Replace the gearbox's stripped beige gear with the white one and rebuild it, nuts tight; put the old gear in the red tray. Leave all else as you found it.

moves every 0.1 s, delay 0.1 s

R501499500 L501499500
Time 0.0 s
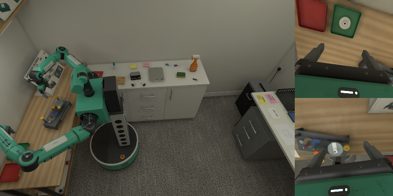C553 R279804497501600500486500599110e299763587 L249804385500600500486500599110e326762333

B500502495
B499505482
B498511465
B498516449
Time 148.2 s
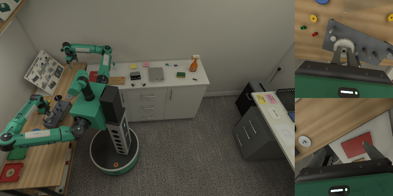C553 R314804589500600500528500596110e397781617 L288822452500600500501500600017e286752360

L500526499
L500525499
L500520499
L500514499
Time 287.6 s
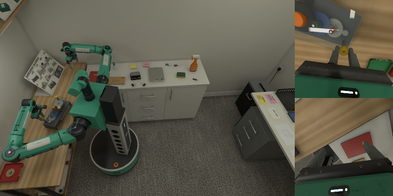C553 R314803589500600500528500596110e397781617 L277822442501600501486501401026e283781350

L499500497499549501500e499504500
L499500498500537501500
L499500498500523501500
hold
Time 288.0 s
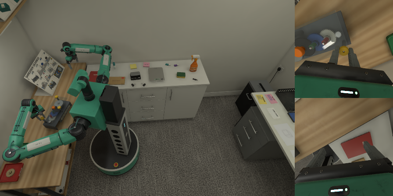C553 R314804589500600500528500596110e397781617 L277822442501600501430501428026e283783350

hold
hold
L499500498500500501510
L499500498500500501508
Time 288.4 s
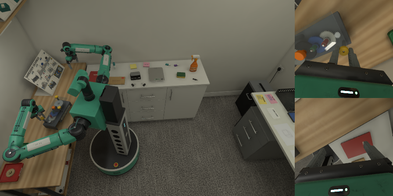C553 R314804589500600500528500596110e397781617 L277822442501600501427501432026e283783350

hold
L501499499
L501499499500487500500
L501499499500465500500
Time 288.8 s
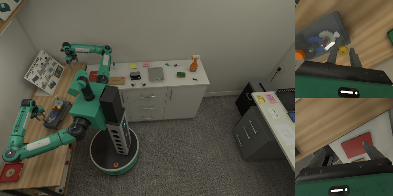C553 R314804589500600500528500596110e397781617 L277822442500600501428500431034e283783350

L501499499500449500500e500495502
L501499499500444500500
L501499499500442500500e501492500
L501499499500442500500
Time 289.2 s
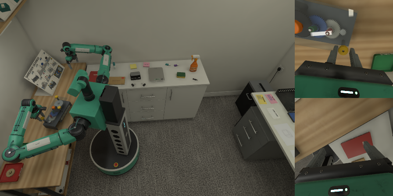C553 R314804589500600500528500596110e397781617 L277822442500600500491500400034e283782350

L501499499501442500500
L501500499501443500500e502493498
L501500499500443500500
L501499499500443500500
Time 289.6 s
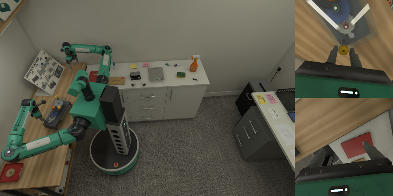C553 R314804589500600500528500596110e397782617 L277822442500600500568500427034e284779349

L501499499500443500500
L501499499501443500500e501493501
L501499499501442500500
L501499499500442500500e501492500
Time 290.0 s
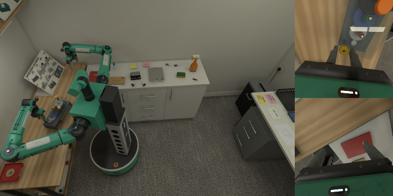C553 R314803589500600500528500596110e397781617 L277822442500600500600500500034e284776349

L501499499500443500500
L501499499501443500500e502492500
L501500499501442500500
L501499499501442500500e502491501
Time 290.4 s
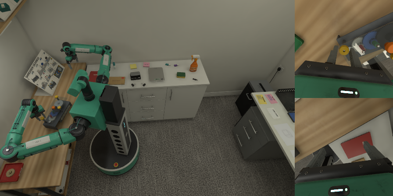C553 R314804589500600500528500596110e397781617 L277822442500600500567500574034e285773349

L501499499501443500500
L501499499501443500500
L501499499500442500500e502490500
L500499499500442500500
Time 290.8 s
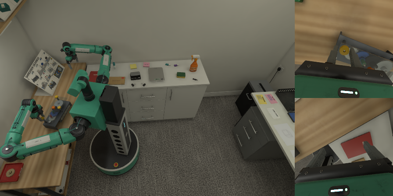C553 R314804589500600500528500596110e397781617 L277822442500600500490500600034e286769349

L501499499501442500500
L501500499501443500500e502492501
L501500498501452500500
L501499499501467500500
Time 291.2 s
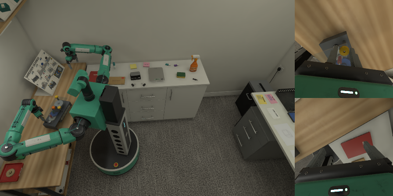C553 R314803589500600500528500596110e397781617 L277822442500600500420500561034e287765349

L501499499500482500500
hold
hold
hold
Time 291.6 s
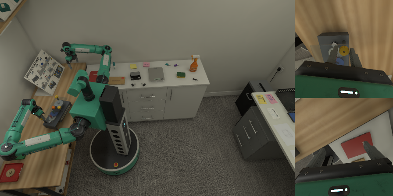C553 R314804589500600500528500596110e397781617 L277822442500600500409500541034e287764349

L501500499500500500466
hold
hold
hold
L502499498500513500500
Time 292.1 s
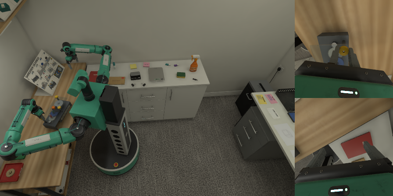C553 R314804589500600500528500596110e397781617 L277822442500600500409500540026e287764349

L502499498500534500500e499505499
L502499498500551500500
L502499498500557500500
L502499498500557500500e497510500
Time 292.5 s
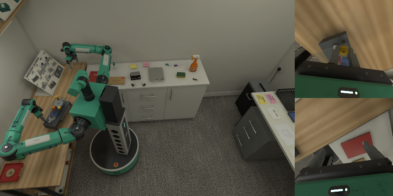C553 R314804589500600500528500596110e397782617 L277822442500600500433500574026e287766349

L502499498500557500500
L502499498499558500500e497508501
L502499498499558500500
L502499498499558500500e497509501
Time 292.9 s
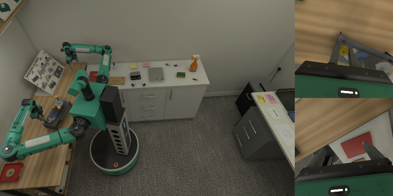C553 R314804589500600500528500596110e397781617 L277822442500600500508500600026e285769349

L502499497499558500500
L502499497499558500500e498507501
L502499497499558500500
L502499497499557501500
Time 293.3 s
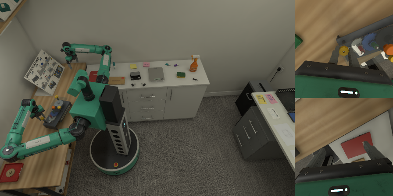C553 R314804589500600500528500596110e397781617 L277822442500600501579499562026e285773349

L502499497499557501500e498505502
L501499496499558501500
L501499496499558501500
L501499496499557501500
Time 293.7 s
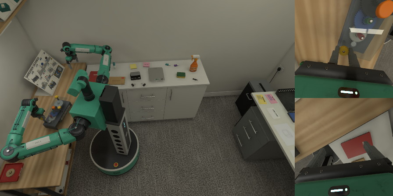C553 R314804589500600500528500596110e397781617 L277822442501600501599500484026e284776349

L501499497499557501500e498505502
L501499497499558502500
L500499497499558502500
L500499497499558501500e498507502
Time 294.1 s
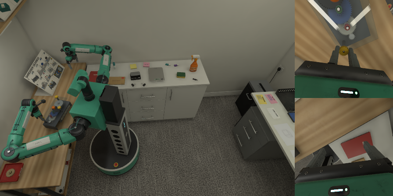C553 R314804589500600500528500596110e397781617 L277822442501600501556500417026e283779350

L500499497499558500500
L501499497500559500500
L501500497500559500500e499507501
L501500497500552501500
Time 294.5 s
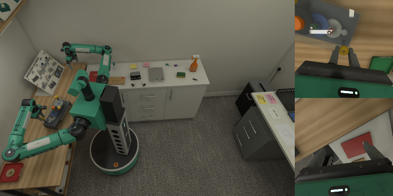C553 R314804589500600500528500596110e397781617 L277822442500600500479500402026e283782350

L501500497499540501500
L500500498499525500500
L500499498500512500500
hold
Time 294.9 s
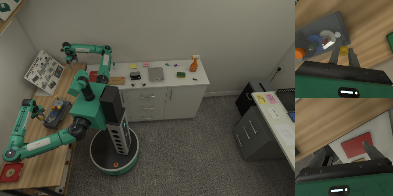C553 R314803589500600500528500596110e397781617 L277822442500600500430500429026e282784350

hold
hold
L500499498500502500510
hold
hold
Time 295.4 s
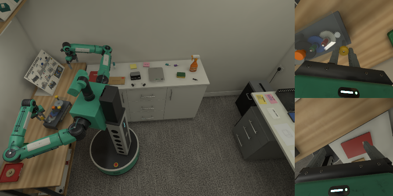C553 R314804589500600500528500596110e397781617 L277822442500600501428500431027e282784350

L501500499
L501496499
L501490499
L501483499
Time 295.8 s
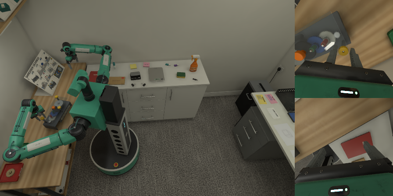C553 R314804589500600500528500596110e397781617 L277822442500600500427500432036e282784350

L501479499e500488503
L505472499500500500540e501481503
L512463500500500500540e504468502
L525462501500500500540e505466503
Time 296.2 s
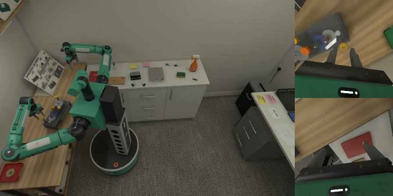C553 R314804589500600500528500596110e397781617 L277813442500600500427500432036e283779351

L540470503500500500533e504472505
L544481503
L536488502
L523494501
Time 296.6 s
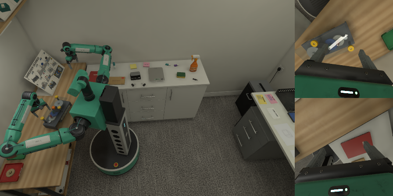C553 R314804589500600500528500596110e397781617 L291801443500600500427500432090e285767352

L511497500
hold
hold
hold
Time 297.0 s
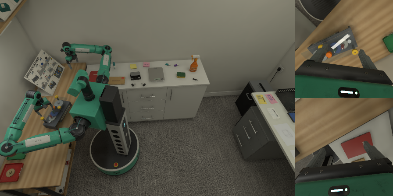C553 R314804589500600500528500596110e397781617 L297799443500600500427500432090e284765354

hold
hold
hold
hold
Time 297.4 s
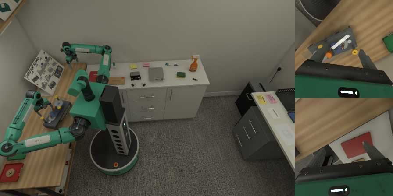C553 R314804589500600500528500596110e397781617 L297799443500600500427500432090e284765354

hold
hold
hold
hold
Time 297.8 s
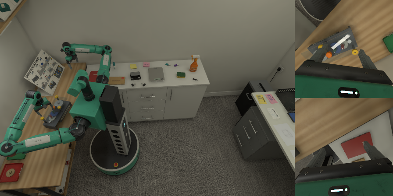C553 R314804589500600500528500596110e397781617 L297799443500600500427500432090e284765354

done
